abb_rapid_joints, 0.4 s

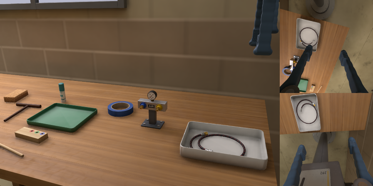R joints 118 33 -74 118 -101 131 -137, 327 -94 375, 0 0 -100, 5 -100 0, 124. L joints 128 47 -91 116 -100 128 -151, 373 188 373, 0 0 -100, -2 100 0, 81. Camera 446 814 485, 30 -88 -36, -95 -31 -3
T_ROB_R: MoveAbsJ [117.8,32.7,-73.8,118.3,-101.1,131.1,-136.8], vmax, fine, tool0;
T_ROB_R: g_MoveTo 124.0;
T_ROB_L: MoveAbsJ [128.2,47.0,-90.8,116.1,-99.7,127.9,-151.4], vmax, fine, tool0;
T_ROB_L: g_MoveTo 81.3;

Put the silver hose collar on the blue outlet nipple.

T_ROB_L: MoveAbsJ [115.3,43.0,-93.3,119.4,-104.5,113.9,-152.7], vmax, fine, tool0;
T_ROB_L: g_MoveTo 21.8;
